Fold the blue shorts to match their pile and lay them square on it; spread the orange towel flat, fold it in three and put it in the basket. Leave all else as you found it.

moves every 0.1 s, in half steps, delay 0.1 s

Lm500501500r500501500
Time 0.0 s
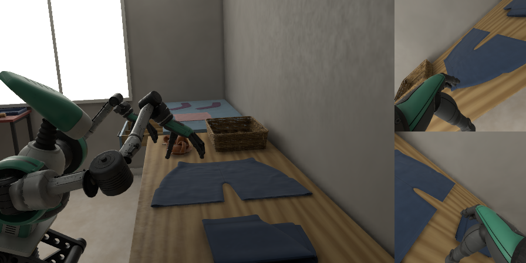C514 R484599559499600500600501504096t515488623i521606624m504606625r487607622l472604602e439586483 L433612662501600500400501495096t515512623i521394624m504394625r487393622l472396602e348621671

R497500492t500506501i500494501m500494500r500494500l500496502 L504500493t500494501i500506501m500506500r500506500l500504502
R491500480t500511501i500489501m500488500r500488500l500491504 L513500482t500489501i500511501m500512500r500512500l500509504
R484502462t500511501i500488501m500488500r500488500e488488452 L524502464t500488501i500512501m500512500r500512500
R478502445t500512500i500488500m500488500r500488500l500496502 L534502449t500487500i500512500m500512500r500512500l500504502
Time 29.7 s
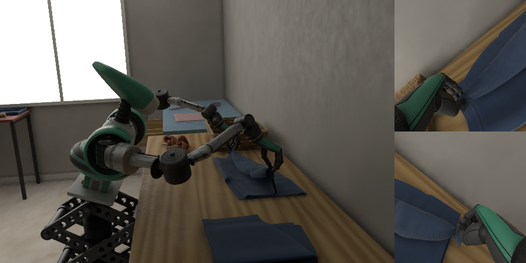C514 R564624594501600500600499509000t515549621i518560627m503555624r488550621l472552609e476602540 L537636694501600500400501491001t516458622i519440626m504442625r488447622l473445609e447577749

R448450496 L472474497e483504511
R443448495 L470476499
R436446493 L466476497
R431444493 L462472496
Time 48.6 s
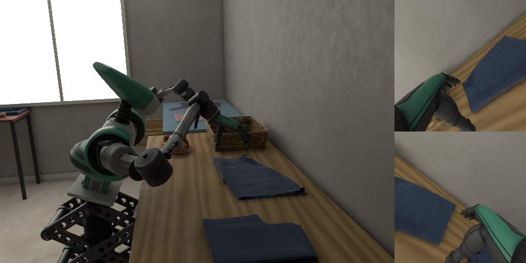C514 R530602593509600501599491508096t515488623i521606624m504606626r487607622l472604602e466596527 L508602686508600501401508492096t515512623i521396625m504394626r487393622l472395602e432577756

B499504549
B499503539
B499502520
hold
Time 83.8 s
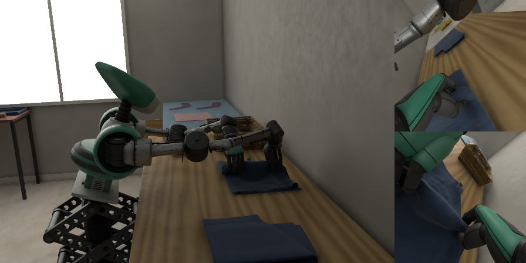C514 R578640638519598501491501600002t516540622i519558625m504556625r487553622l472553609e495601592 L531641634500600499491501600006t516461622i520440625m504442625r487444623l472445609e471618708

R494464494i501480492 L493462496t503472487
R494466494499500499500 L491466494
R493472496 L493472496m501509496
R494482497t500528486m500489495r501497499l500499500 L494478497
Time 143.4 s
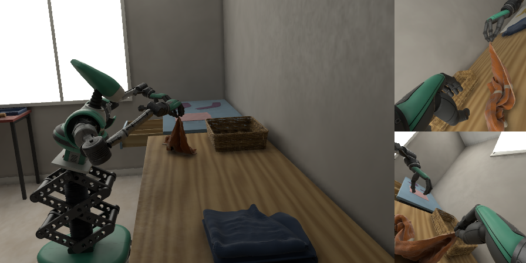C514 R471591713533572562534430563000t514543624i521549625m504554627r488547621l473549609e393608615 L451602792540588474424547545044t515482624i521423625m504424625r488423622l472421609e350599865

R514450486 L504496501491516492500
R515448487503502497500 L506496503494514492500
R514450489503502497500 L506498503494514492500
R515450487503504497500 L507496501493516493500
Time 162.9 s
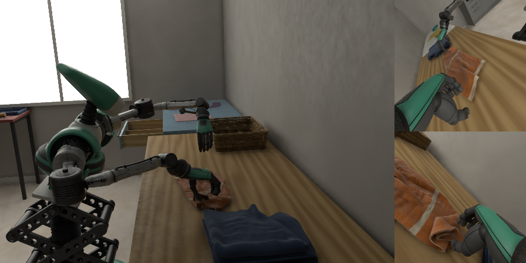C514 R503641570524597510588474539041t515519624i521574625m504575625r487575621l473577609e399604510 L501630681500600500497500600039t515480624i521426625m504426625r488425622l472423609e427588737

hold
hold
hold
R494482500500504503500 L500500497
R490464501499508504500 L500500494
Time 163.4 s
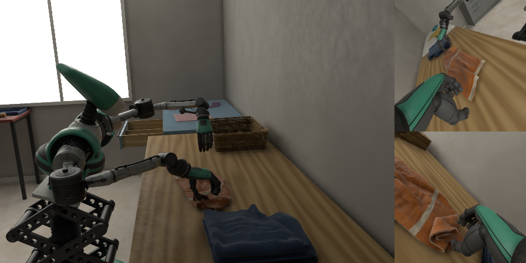C514 R503640570524597510589474539041t515519624i521574625m504575625r487575621l473577609e399604510 L501630681500600500497500600039t515480624i521426625m504426625r488425622l472423609e427588737

R484442504499514507500 L501502490
R483432509497516509500 L503504489500498500500
R479444513497520511500 L503504489
R479466519497522511500 L501504487500498500500
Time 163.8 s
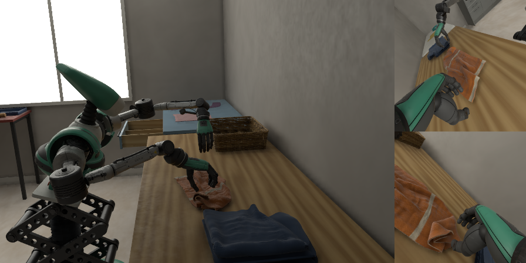C514 R500630571520598507592479532041t515519624i521574625m504575625r487575621l473577609e400603510 L501630680500600500496500600039t515480624i521426625m504426625r488425622l472423609e428588736

R476484533499522510500e530500510 L500506486
R476494547499520507500 L503506486
R474498564499520507500 L501506487500498500500
R474500578499520507500 L503504489
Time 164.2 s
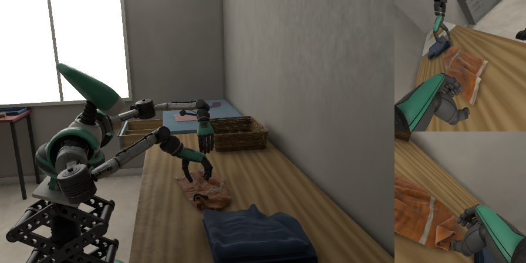C514 R494626578514599503598486516041t515519624i521574625m504575625r487575621l473577609e409605513 L502632677500600500496500600039t515480624i521426625m504426625r488425622l472423609e429589735

R474498589500520506500 L501506487
R474500598500520506500 L501506487500498500500
R475500602500522508500 L500508489
R475500605500522508500e597506584 L501508490
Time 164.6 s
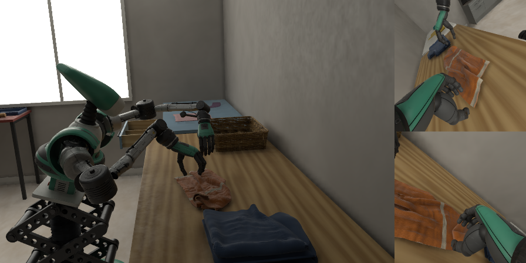C514 R488626597509600502600491501041t515519624i521574625m504575625r487575621l473577609e427609525 L502633674500600500494500600039t515480624i521426625m504426625r488425622l472423609e430589734

R477500606499520507500e590498591 L501510490
R477500603500520506500e579484594 L503508489500498500500
R477502595500520506500e564468589 L500512489
R479502586500520506500e552452582 L501510487
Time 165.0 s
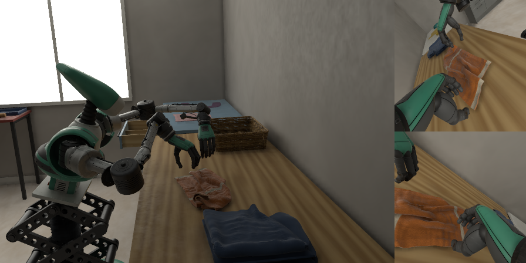C514 R484626615504600501599496488041t515519624i521574625m504575625r487575621l473577609e440608539 L502635672500600500493500600039t515480624i521426625m504426625r488425622l472423609e430589733

R482506575500518506500e539448572 L501514487499498499500
R485512564500516506500e527452561 L501516487
R486532554500514503500e517458551 L501522490500498500500
R486552548500512500500e513470544 L500528489
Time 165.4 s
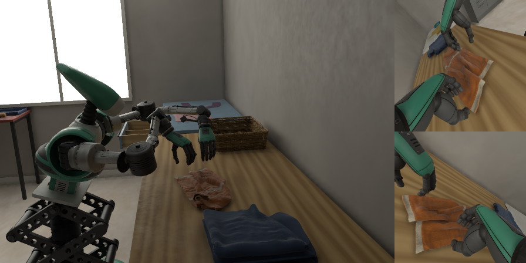C514 R480628631500600500597500475041t515519624i521574625m504575625r487575621l473577609e448598554 L503638670500600500492500600039t515480624i521426625m504426625r488425622l472423609e431591733

R488568541501510499500e510480538 L501532490500498500500
R490570535503508500500e509482537 L503530491
R495558525501506501500e506482528 L501524493
R494540517500504500500e504492521 L500520494
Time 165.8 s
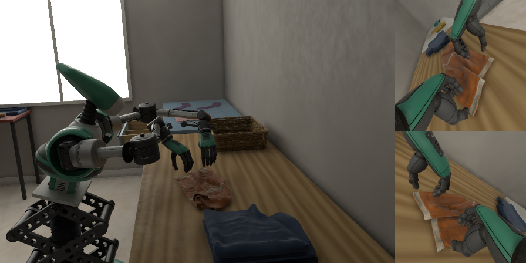C514 R477641640500600500594500467041t515519624i521574625m504575625r487575621l473577609e451592563 L503644668500600500491500600039t515480624i521426625m504426625r488425622l472423609e432593732

R496520510 L500508497
hold
hold
hold
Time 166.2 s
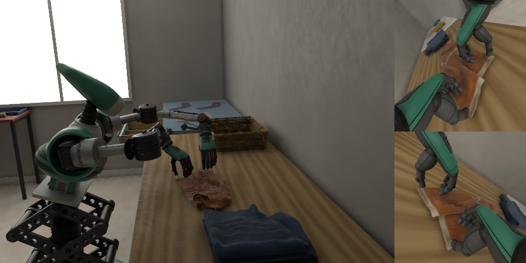C514 R477646643500600500594500465041t515519624i521574625m504575625r487575621l473577609e451592566 L503646667500600500491500600039t515480624i521426625m504426625r488425622l472423609e432594732

R500502500 L500502500
R499504499 L500504500
R499508499 L500508500
R499510499 L499510499
R499512499 L499512499
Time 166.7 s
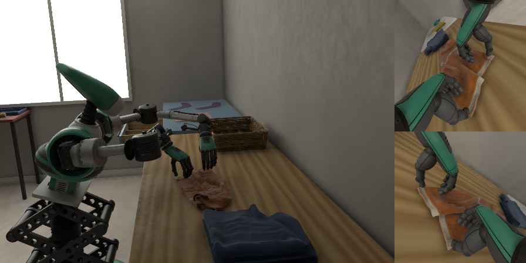C514 R477648642500600500594500465041t515519624i521574625m504575625r487575621l473577609e451593566 L504648667500600500491500600039t515480624i521426625m504426625r488425622l472423609e432595732

R497510500 L499512499
R499508501 L500508500
R499506501 L499506499
hold
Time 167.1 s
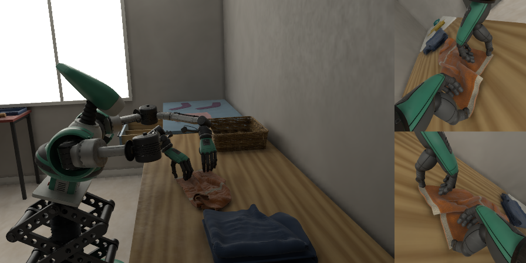C514 R476650642500600500594500465041t515519624i521574625m504575625r487575621l473577609e452593566 L503650667500600500491500600039t515480624i521426625m504426625r488425622l472423609e432596732

L500500500
hold
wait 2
R500502500 L499502499
R500504500 L499504499
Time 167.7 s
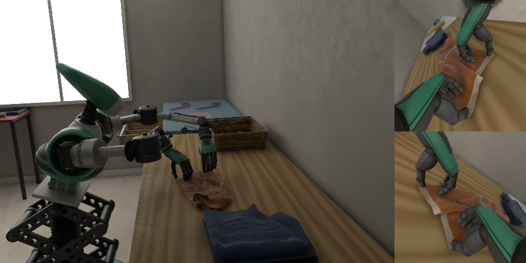C514 R476650642500600500594500465041t515519624i521574625m504575625r487575621l473577609e452594566 L503650667500600500491500600039t515480624i521426625m504426625r488425622l472423609e432596732

R500506500 L500504500
R500504500 L500504500
R499504499 L500506500
R499506499t501501500 L500506500
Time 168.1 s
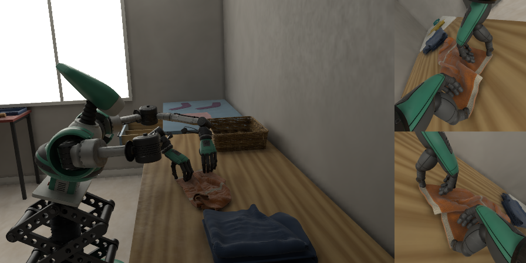C514 R477651642500600500594500465040t514519624i521574625m504575625r487575621l473577609e452594566 L503651667500600500491500600039t515480624i521426625m504426625r488425622l472423609e432596732

Ri500501500 L500506500m500499500
R500504500
hold
Rt501503500i500498500m500498500r500497500l500498500 L500506500t500498501i500502501m500502501r500503500l500502500
Rt501506499m500499500r500495500l500495500 Lt500494499i500502500m500501500r500506500l500506500
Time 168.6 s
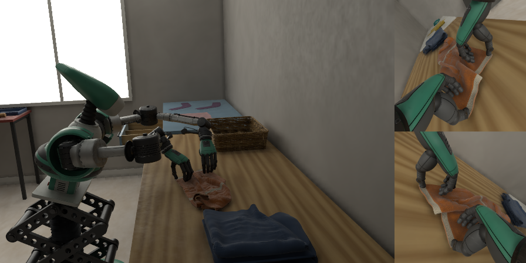C514 R476651642500600500594500465040t515520624i521574625m504575625r487574621l473576609e452594566 L503652667500600500491500600039t515480624i521427625m504427625r488426622l472423609e433597731

Rt502519496i500491499m500496499 Lt501480496i500509498m500504499l500506500
Rt503530491i499485497m500492498r500497500l500497500 Lt503469490i500516496m500508498r500505500l500505500
R500504500t503529490i499484496m500491498r500497500l500497500 Lt503473490i500516496m500509498l500503500
Rt502519492i500487496m500491498r500495500l500495500 Lt502482493i500513497m500508499r500505500l500505500
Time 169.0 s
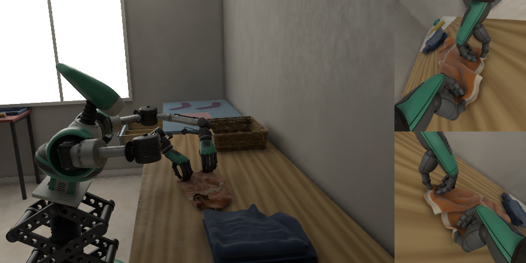C514 R477651642500600500594500465003t517546617i520562623m504567623r487569621l472571609e452594566 L504652666500600500491500600003t517454617i521439623m504434623r488433622l472430609e433597731

R497502500t500508498i500490498m500494500r500494500l500494500 Lt500493498i499509498m500506499r500505500l500506500
R497504500t499499502i500494499m500497501r500494500l500495500 L499504501t500499501i499506499m500503501r500505500l500505500
Rt499495503i500496499r500495500l500495500 L499506501t499503502i500505499m500501501r500504500l500505500
Rt499493504i500498500m500499501r500496500l500496500 Lt499506503i500503500r500504500
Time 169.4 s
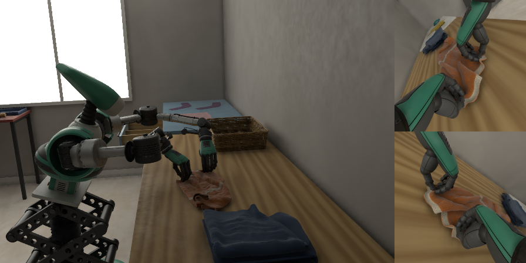C514 R476651642500600500594500465000t517548618i521560624m504562623r487563621l472565609e452594566 L503652666500600500491501600001t517454619i520439624m504438623r488438622l472436609e433597731

Rt499493503r500497500l500497500 Lt499506503i500502500m500500501l500503500
Rt499492503i500501501m500500501r500499500l500499500 Lt499507503i500500501m500499501r499500500l500500499
R500506500t498490504i500503502m500500501r500498500l500497500 Lt499508504i500498502m500499502r500502500l500503500
Rt498493504i500500502m500497501r500495500l500494500 Lt499504503i500501501m500502501r500505500l500505500
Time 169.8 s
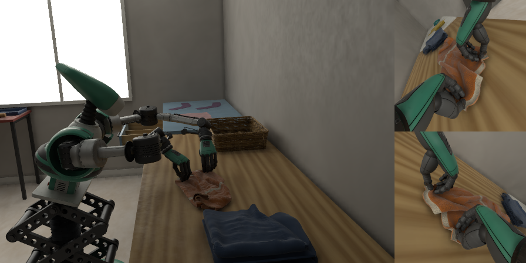C514 R476651642500600500594500465004t516542621i521560624m504562624r487559621l472561609e452594566 L503652666500600499491501600007t516462623i521440625m504439624r487441622l472439609e433597731

R500506500i500499501 Lt499501502i500503501m500503501
R500506500t499497502i500496500m500496500r500495500l501494500 Lt500498500i500504500m500504500r500505500l500505500
Rt499498502i500495500m500495500r500495500l501494500 Lt500497500i500505500m500505500r500505500l500505500
R500506500t499499502i500495500r500495500l500494500 L500508503t500496500i500506500m500505500r500505500l500505500
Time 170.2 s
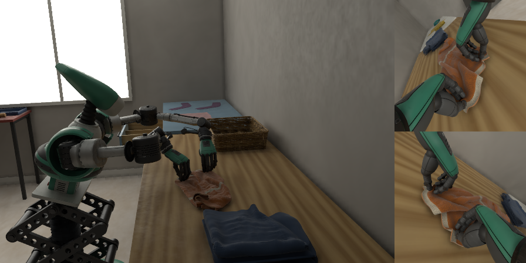C514 R477651642500600500594500465000t516542623i521557626m504558625r487553622l472553610e452594566 L503652666500600499491501600004t515462624i521443626m504443625r487447622l472446609e433597731

Rt499500501i500494500m500495500r500495500 Li500506500m500505500r500505500l500505500
R500506500t499501501i500494499m500495500r500496500 L500508503t500495500i500507499m500505500r500504500
Rt499503501i500493499m500494500 L500506503t500494500i500508498m500506500
R500504500i500493498m500494499 Lm500506500
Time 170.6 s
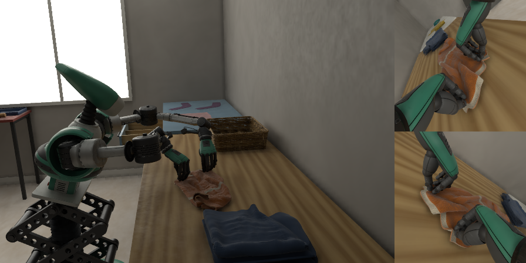C514 R477651642500600500594500465000t516543624i521553626m504554626r487548622l472549610e452594566 L503651666500600499491501600000t515461625i521447626m504446626r487452622l472451609e433597731

Rt499504500i500495499 Lt500498499m500507499
R499506499t501513495i499490497m501496498 Lt501484494i499508497m501506497
Rt502527488i497481492m501492496 Lt503471488i498514494m501508495
Rt504536481i497477489m501489495 Lt504462481i498519491m501510493
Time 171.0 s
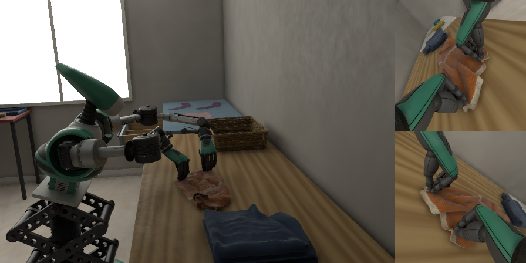C514 R476650643500600500594500465000t515545625i522552626m504549625r487547622l472549610e452594566 L503651666500600500491500600000t515460625i521452625m504449627r487453622l472451609e433596732

R501504499 Li496518491
L500506500i495516492m501511494
Rm501490495 Li497517491
R500504500
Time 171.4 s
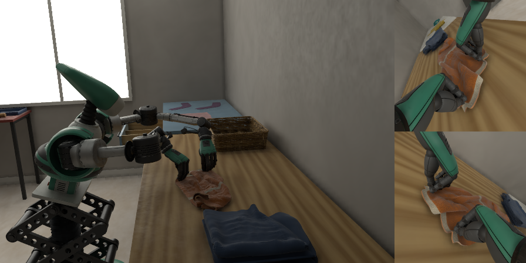C514 R476651642500600500594500465000t514550623i522551626m504548625r487547622l472549610e452594566 L503651667500600500491500600000t513455624i522453625m503448626r487453622l472451609e432596732

Li497518491
Rt505531483
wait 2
R501500499 L501502501
R501496499 L501496501
R499490499 L501490501
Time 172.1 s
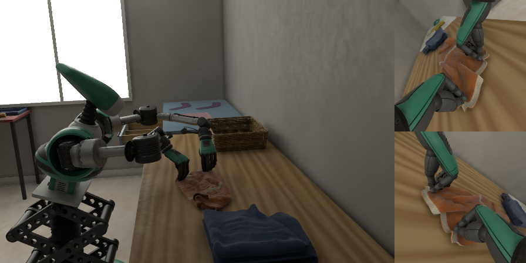C514 R476650642500600500594500465000t514549624i522551626m506548625r487547622l472549610e452594566 L503651667500600500491500600000t512453624i522452625m503448626r487453622l472451609e432596732

R499484499 L500484500
R499478499 L499478501
R499476499 L499474501
R499476499 L500474503
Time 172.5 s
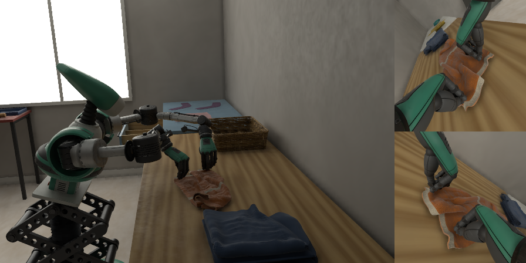C514 R476647642500600500594500465000t514549624i522551626m506548625r487547622l472549610e451593566 L504648667500600500491500600000t512453623i522452625m503448627r487453622l472451609e432595732

R499476499 L501476501t507470484
R499478499t501494501i499499500m498503500r500504500l500504500e497480500 L501478501
R499480499e496474499 L499480501
R499484499e496476501 L499484501
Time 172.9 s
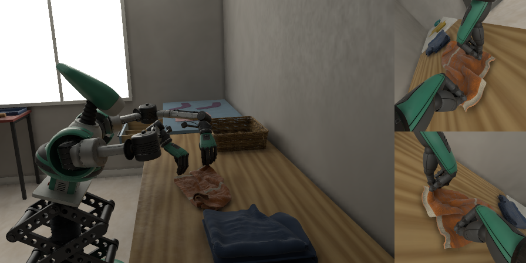C514 R476643642500600500594500465000t514549624i522552626m505548625r487548622l472550610e451590565 L504643667500600500491500600000t512451623i522452625m503447627r487453622l472451609e432594732

R499490499t501501498i499495498m500501500e496480501 L500486500
R500494500m500501500e497486500
Rt500499500i500497499m499502501
R500500500t500499500
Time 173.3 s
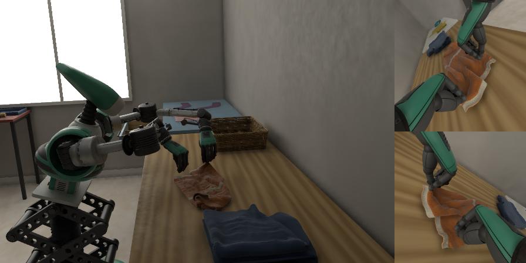C514 R476640642500600500594500465000t514547622i522552626m504549624r487551622l472553610e450586565 L504641667500600500491500600000t512451623i522452625m503447627r487453622l472451609e432593731

hold
Ri500498499
hold
Rm499502501
R500500500t500494501i501502501m499506502r500504501l500504500
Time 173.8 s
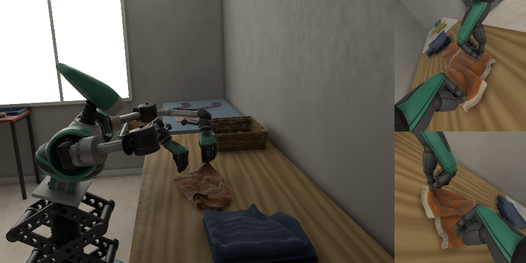C514 R476641642500600500594500465000t514547622i523552626m503549625r487551622l472553610e450586565 L504641667500600500491500600000t512451623i522452625m503447627r487453622l472451609e432593731

R500500500500496500500t499480502i501514502m498518503r500515501l497513501
R503500500500492497500t500470502i502527502m498528503r500524500l500524500
R503500500500488497500t500473500i499522500m500523500r500524499l501521500
R504500501500484497500i499517498m500511499r500515499l501513499
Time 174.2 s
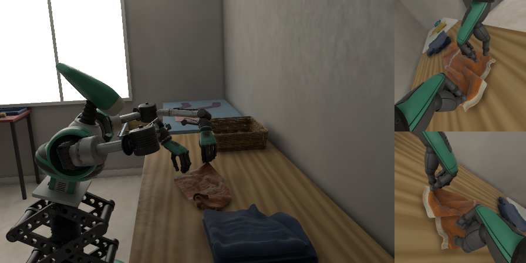C514 R476641642501600500595499469032t514523625i524569629m501572628r487570622l471572610e450586565 L504641667500600500491500600000t512451623i522452625m503447627r487453622l472451609e432593731

R504502501500482497500i498507496m502505498l501507499
R503504500499482496500t501498500
R503504500499482496500t501500500i499501499
R501504501499482499500i499500500m501500500
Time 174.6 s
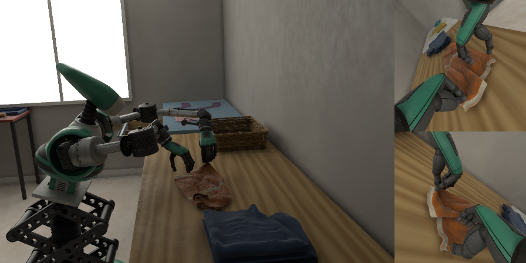C514 R477641642503600500598497481052t514513624i522580626m503580626r487580622l472582609e449586562 L504641667500600500491500600000t512451623i522452625m503447627r487453622l472451609e432593731

R501504501500484497500
R500504500500484497500t501501501i499499500
R500504500500482497500
R500506500500486497500
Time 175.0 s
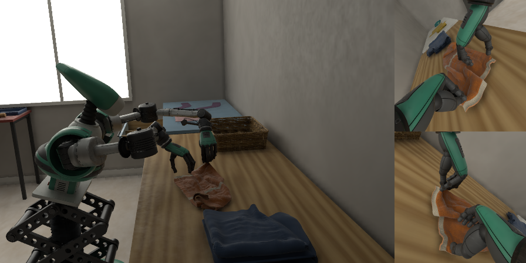C514 R478642642505600500600495493051t515513624i521580626m504580626r487580622l472582609e449587559 L504641667500600500491500600000t512451623i522452625m503447627r487453622l472451609e432593731

R500508500500492497500
R500510500
R500514500
R500514500
